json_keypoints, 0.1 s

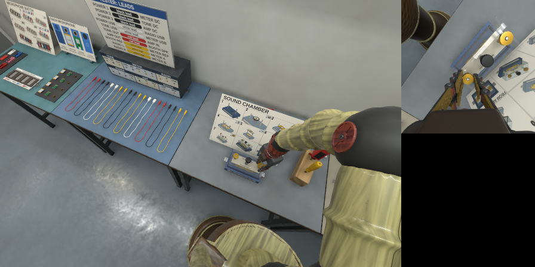R 443 167 115, 0 0 -100, 54 84 0, 26. Base. Camera 28 235 986, 38 29 -88, 61 -79 0
{"arm": {"points": [442.9, 167.3, 234.6, 430.4, 147.6, 114.6, 455.4, 186.8, 114.6]}, "base": [0.0, 0.0, 0.000]}

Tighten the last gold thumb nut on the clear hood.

{"arm": {"points": [443.3, 166.6, 234.8, 427.7, 156.7, 114.9, 458.5, 175.9, 114.8]}}
